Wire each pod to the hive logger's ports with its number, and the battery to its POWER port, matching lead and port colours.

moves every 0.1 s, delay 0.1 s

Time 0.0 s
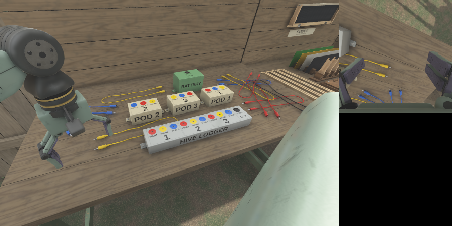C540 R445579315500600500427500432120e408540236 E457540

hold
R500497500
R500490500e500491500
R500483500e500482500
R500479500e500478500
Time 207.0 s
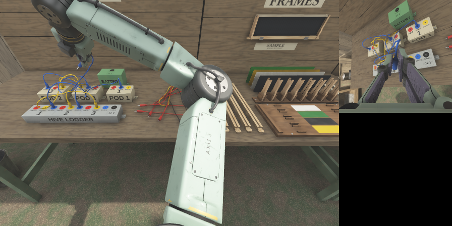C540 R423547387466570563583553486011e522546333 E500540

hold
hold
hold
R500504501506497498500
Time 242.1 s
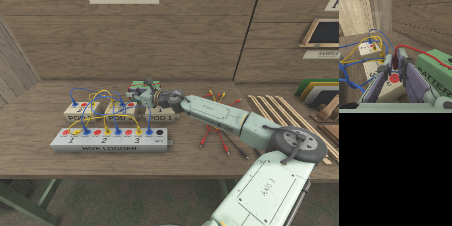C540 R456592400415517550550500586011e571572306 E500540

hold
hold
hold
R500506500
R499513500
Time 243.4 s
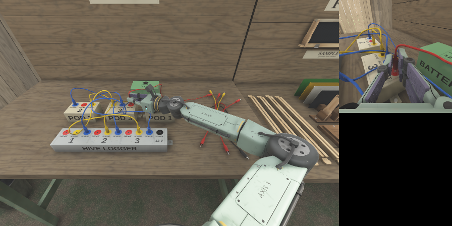C540 R455599400415517549550500587011e571578307 E500540

hold
R500506500499500499500
R500511501499500498500
R500514501498500496500
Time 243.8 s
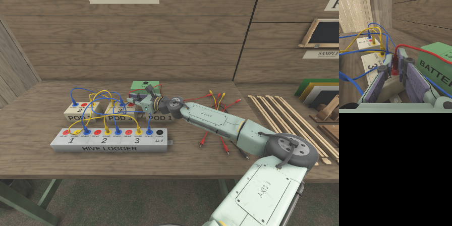C540 R455600400415518550550499586011e571578307 E500540

R500516501497500496500
R500516501
hold
R500505500499500500500
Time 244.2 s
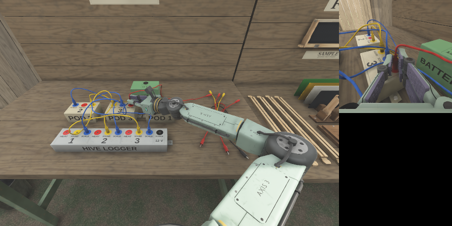C540 R455601401415519549550499587011e571578308 E500540

R500500500500500501500
R500498500501500501500
hold
hold
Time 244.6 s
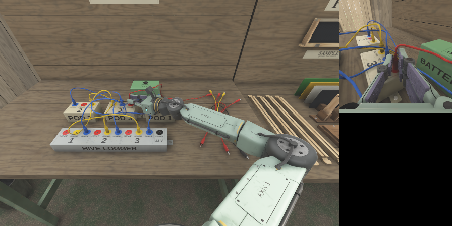C540 R456601400415518550550499586011e571579306 E500540

R500498500500500501515
hold
hold
hold
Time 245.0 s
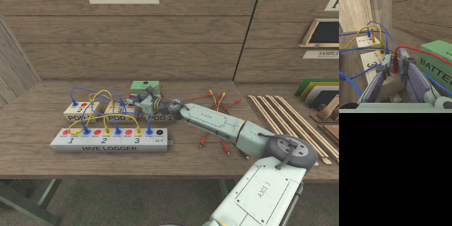C540 R456601400415517550550499586019e571579306 E500540

hold
hold
hold
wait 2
R509495495
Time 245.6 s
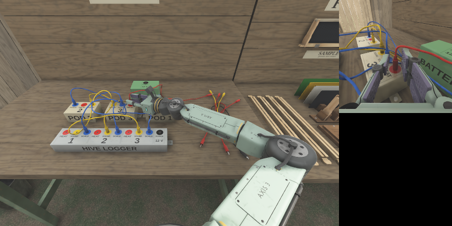C540 R456601400415517550550499586026e572580306 E500540

R520488490501500499500
R533478486504499498500
R540471484507498496500e520486467
R544467488511497493500
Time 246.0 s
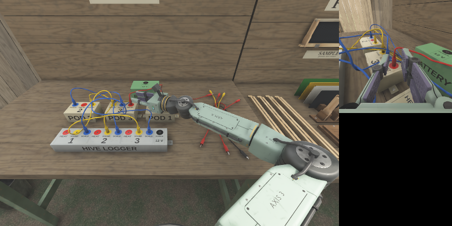C540 R466594395415517550550495587026e576577299 E500540

R545465492514497492500
R548467497515497492500
R549470500515496491500
R551473503512496486500
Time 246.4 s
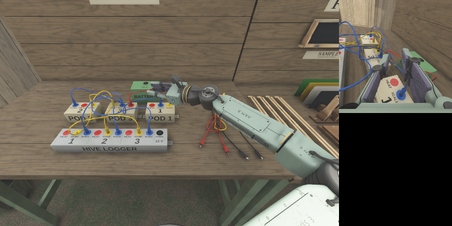C540 R485581392415517550544473585026e583574286 E500540

R553476505510497482500e502471486
R553480505507497478500e498462490
R554484506505497476500
R555489506503497475500
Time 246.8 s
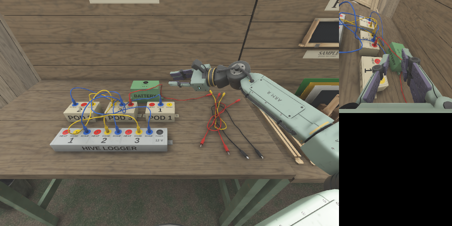C540 R508570394420534549529450582026e585564279 E500540

R555493507502496474500
R555497507500495474500e487469509
R555501507499494474500e485471513
R554505507498494474500e484478517
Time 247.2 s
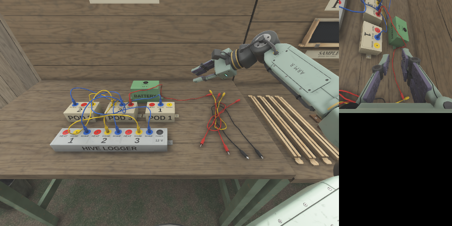C540 R532567397435561545503443582026e581551281 E500540

R554509507497494474500e486490522
R548512506496494476500e487494523
R543514505495494478500e486494522
R536514504495495481500e488499520
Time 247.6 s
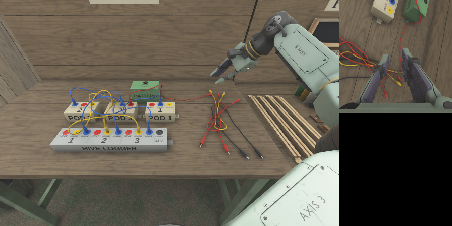C540 R554571399456582536475450583026e575545289 E500540

R530513504495497484500e490502518
R516509503497499491500
R505504502
hold
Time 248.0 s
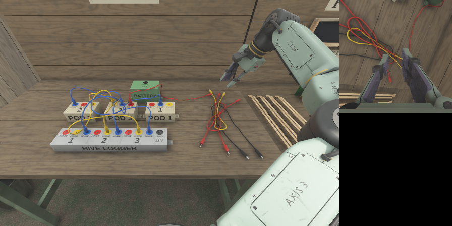C540 R564575400470591530464460584026e571545296 E500540

R500500501500500499500
B501501500
B506505500
B517512500
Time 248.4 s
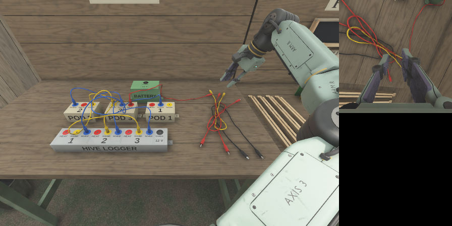C540 R564575400471591530463460584026e571545296 E500540

B529521500
B539528501
B546532501
B549534501
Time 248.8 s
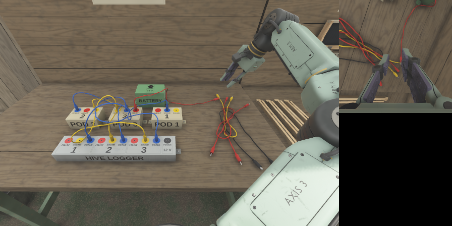C540 R564575400471591530463460584026e573545293 E500540

B549535500
R500501500 B545533500
B539528501
B531522501
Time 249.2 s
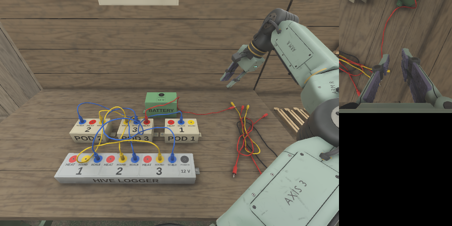C540 R564575400471591530463461584026e573545293 E500540

B519513500
B508505500
R501498498
hold
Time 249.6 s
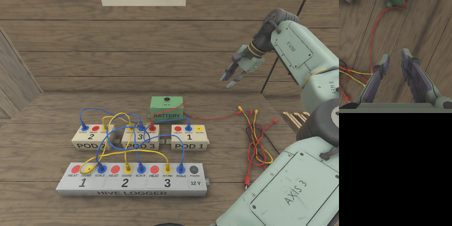C540 R564575400471591530463461584026e571545296 E500540

hold
hold
hold
hold
R515509502496501493500
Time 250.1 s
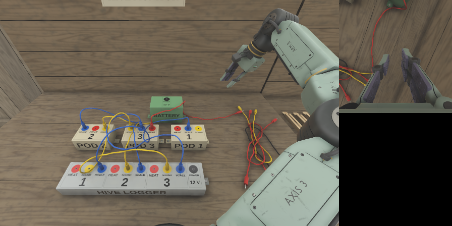C540 R564575400471591530463460584026e571545296 E500540

R531520503492502485500
R538531504489503480500
R539537504487504477500
R531537503488504477500
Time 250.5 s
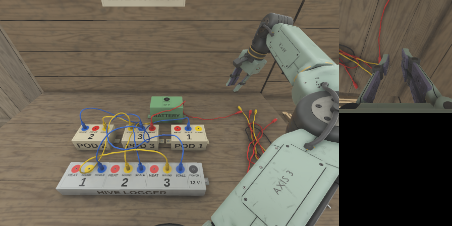C540 R575583401488597521460476588026e567545302 E500540

R522535502490503480500
R514532501494502488500
R508527501498501495500
R504516500
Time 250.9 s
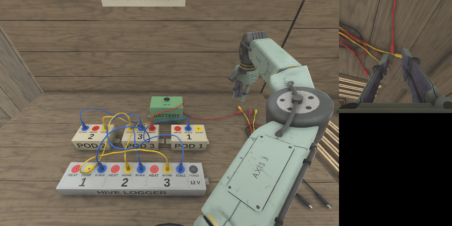C540 R585598403515599507461499592026e562548309 E500540

R501505500
hold
hold
hold
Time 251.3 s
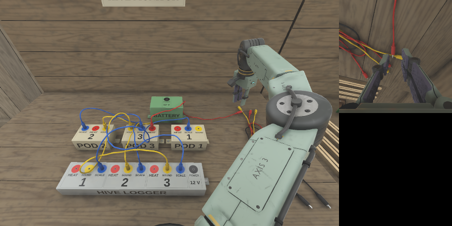C540 R586602403516598507461500592026e563550309 E500540

hold
R501500499
hold
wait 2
R502516498500503500500
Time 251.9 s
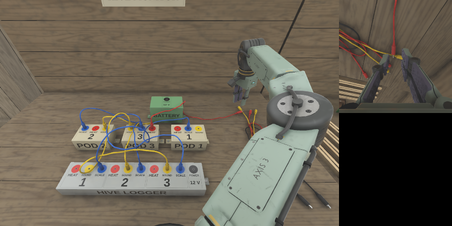C540 R586602402516598507461500592026e563550309 E500540

R503532497500505500500
R502536497500505500500
R500527499500503500500
R500519499
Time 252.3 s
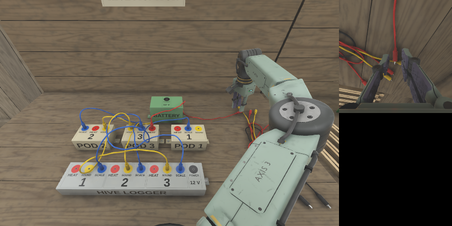C540 R587612401516598506466500594026e565553308 E500540

R500514500
R500507500
hold
hold
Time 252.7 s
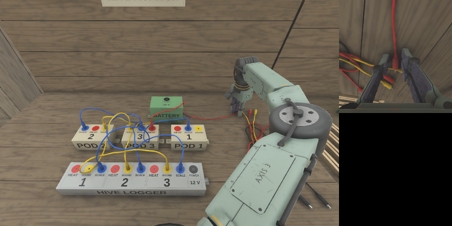C540 R587618401516598506467500594026e566556308 E500540

R500502500500500500474
hold
hold
R500501499499500500500
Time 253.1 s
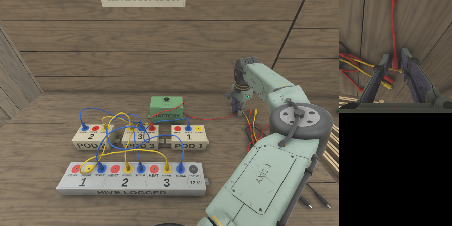C540 R587618402516598507467499594021e567556308 E500540

hold
R500501500
hold
hold
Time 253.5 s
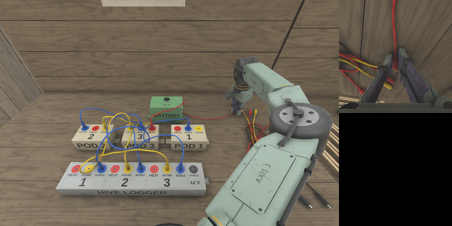C540 R587618401516598506467500594011e566556308 E500540

hold
hold
R499488500
R498473500
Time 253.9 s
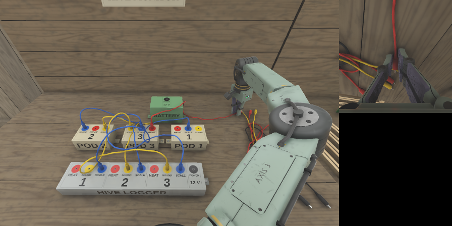C540 R587618401516598506467500594011e566556308 E500540

R492455500503501502500
R487444499506503505500
R483444497510507512500
R480449497515509517500e516488472
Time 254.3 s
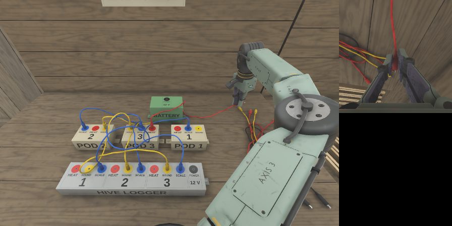C540 R583601401513599510469495595011e565548306 E500540

R479455497517510520500e521496467
R477458497517511522500
R475462497516510524500
R474466497515509524500
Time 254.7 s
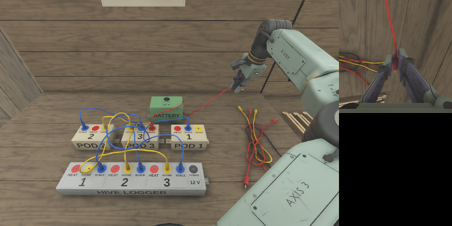C540 R574581400490594532488467594011e573544293 E500540

R473470497513509524500
R472471497513508525500
R470473497512507526500
R468474497511507527500
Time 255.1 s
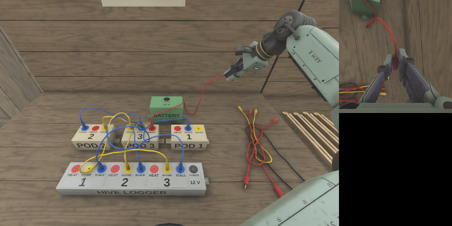C540 R563567398465578553515449585011e580548280 E500540

R466475497511506528500
R464475497510504528500
R462476497509503527500
R458476497509502528500
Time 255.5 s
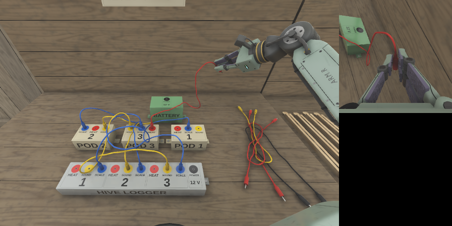C540 R548556397445550567543448574011e586559272 E500540

R455476496509501528500e506532494
R451475496508499528500e503531502
R447475496507498528500e500528509
R444476497507497527500e498528515
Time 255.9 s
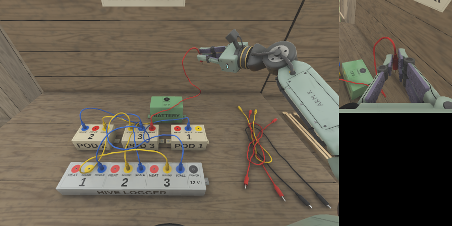C540 R529545395433516572563462568011e588572270 E500540

R441476496507496526500e495528521
R440476496507495524500e492523527
R441479497506494522500
R441480497505494520500
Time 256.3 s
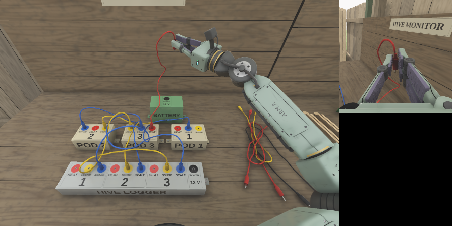C540 R504534393429483568570481568011e586581278 E500540

R440482496505494519500
R439483496505494517500
R439484496504495514500
R440485496503496511500
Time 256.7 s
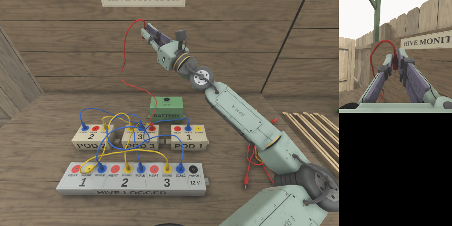C540 R479526392431458560567496574011e578588296 E500540

R447488496e476486534
R452491496e480477527
R463494497500500500500e485474520
R471496497e487478514
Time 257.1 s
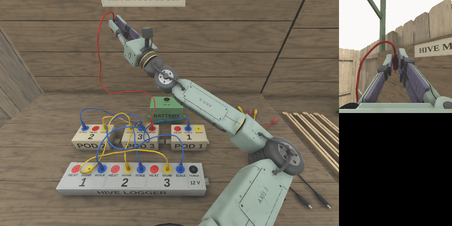C540 R455521390434450556565500576011e568583311 E500540

R484498499e492488508
Re498496502
hold
hold
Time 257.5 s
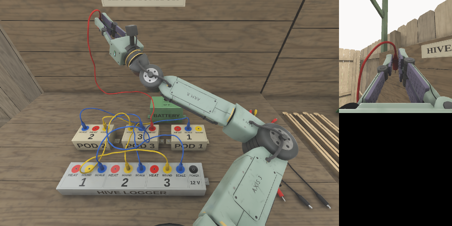C540 R447520390434450556565500576011e564577315 E500540

hold
hold
hold
R501511497
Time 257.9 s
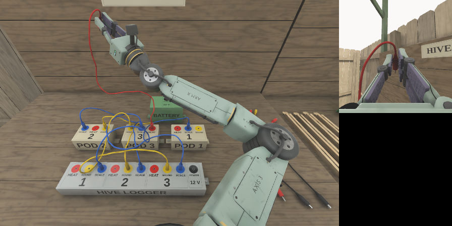C540 R447519390434450556565500576011e564577315 E500540

R503524493
R508535486499502499500
R512538479496505498500
R512531479493510497500
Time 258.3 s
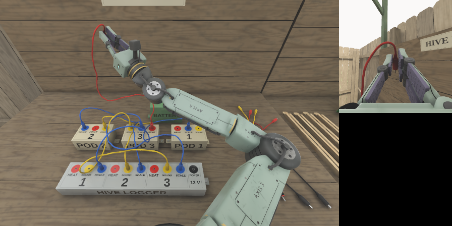C540 R450531385435451558566501575011e567583312 E500540

R509524486490514496500
R501517502487517495500
R494513514486518494500
R488511514487517494500
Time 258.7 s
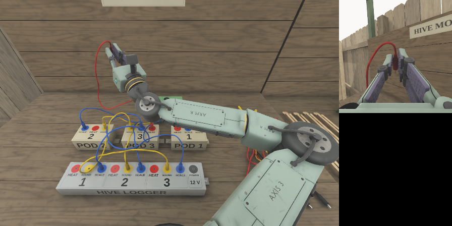C540 R452540382447465577581507559011e572567305 E500540

R486511509489515495500e470460518
R486512503490513495500e472483522
R488513500491511496500e476496522
R493509499495506498500e485500513
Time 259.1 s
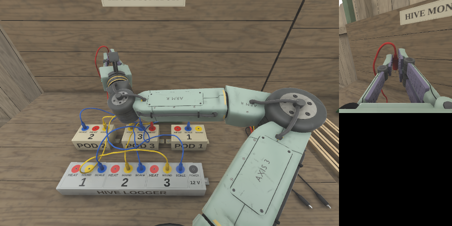C540 R447546385462482591592508539011e560550312 E500540

Re495500504
hold
hold
R499500500
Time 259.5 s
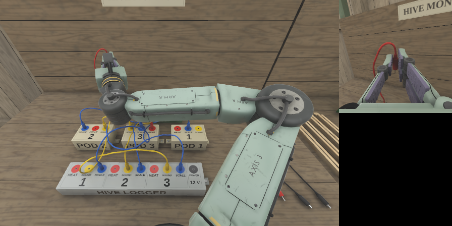C540 R446547385465485593593508536011e556550315 E500540

B498499500
B492496500
B484491500
R501498499500500500500 B474486500
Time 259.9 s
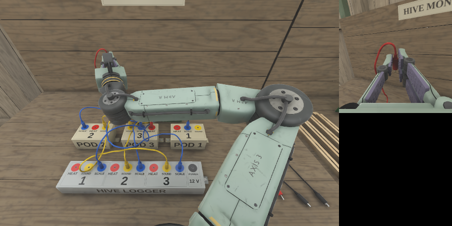C540 R446547385465485593593508536011e556550316 E500540

B466481500
B458477500
B452474500
B447472500
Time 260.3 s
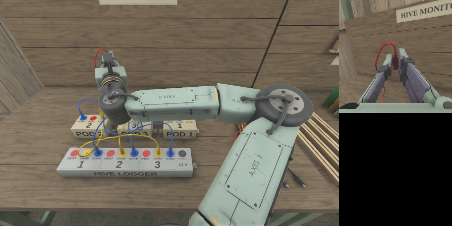C540 R446547385465485593593508536011e555550318 E500540

B443469500
B440467500
B439467500
B440468500
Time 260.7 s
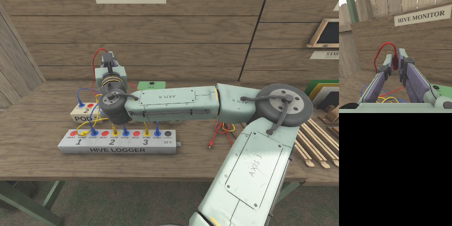C540 R446547385465485593593508536011e554550319 E500540

B443469500
B445470500
B450473500
B456477500
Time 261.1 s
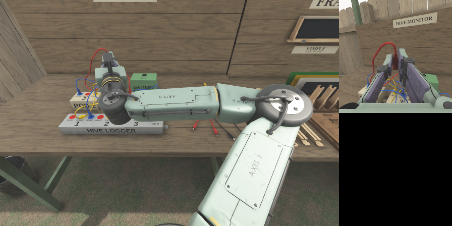C540 R446547385465485593593508536011e555550318 E500540

B462480500
B471484500
B479488500
B488493500
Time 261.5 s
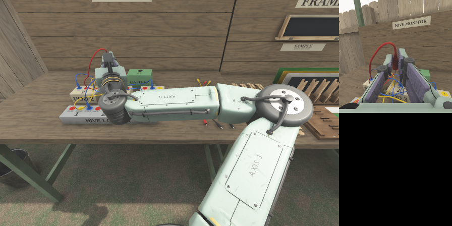C540 R446547385465485593593508536011e556550317 E500540

hold
hold
hold
hold
